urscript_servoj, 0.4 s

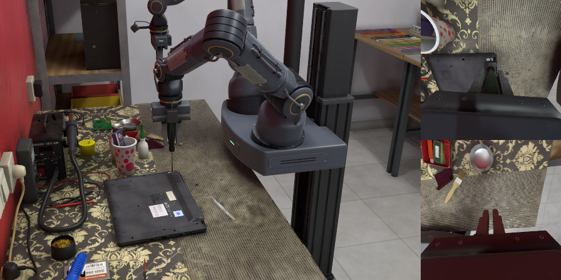R joints 0 3 -23 111 -20 59 -13, 341 -378 233, 0 0 -100, 0 -100 0, 8. L joints 16 44 49 117 -60 61 -22, 376 87 128, 0 0 -100, -100 5 0, 26. Torso joints 498. Base. Camera 588 1452 747, -22 -89 -41, -97 23 1
servoj([-0.0040, 0.0536, -0.3979, 1.9443, -0.3485, 1.0378, -0.2346]) # right
rq_move(237) # right
servoj([0.2876, 0.7749, 0.8544, 2.0464, -1.0551, 1.0668, -0.3810]) # left
rq_move(194) # left
set_torso([0.498])
set_base([0.000, 0.000, 0.0000])

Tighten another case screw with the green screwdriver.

rq_move(235) # right
servoj([0.3718, 0.8662, 0.9773, 2.0444, -1.1481, 1.1662, -1.2144]) # left
rq_move(255) # left
